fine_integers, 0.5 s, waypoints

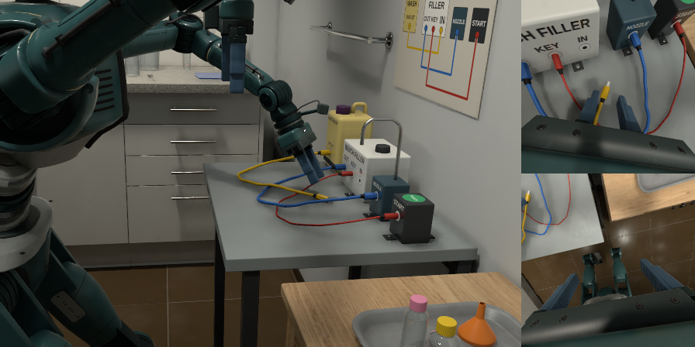R 336 -107 328, 0 0 -100, 0 -100 0, 110. L 574 190 63, 44 -29 -85, -53 -85 1, 33. Base. Camera 229 -967 452, 17 94 -31, 98 -17 4
33556,-10725,32835,-31392,13,-6,11000,57366,19036,6315,27648,-7949,7885,3263,0,0,0

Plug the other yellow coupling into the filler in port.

33569,-10720,32835,-31392,13,-3,11000,58860,18656,2250,27024,-9976,6954,3263,7,-1,-1
